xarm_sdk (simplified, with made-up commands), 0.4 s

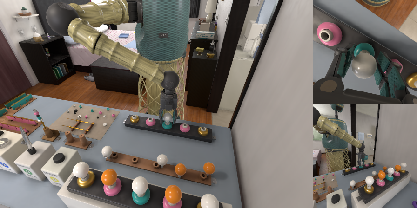R 627 12 80, 0 1 -100, 3 100 1, 54. Camera 1251 -50 656, -79 0 -61, 1 100 -1
arm.set_servo_cartesian([626.8, 12.3, 79.8, 179.7, 0.0, 178.3])
arm.set_gripper_position(409)

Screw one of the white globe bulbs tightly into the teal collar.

arm.set_servo_cartesian([627.1, 12.0, 79.5, 179.7, 0.2, 225.2])
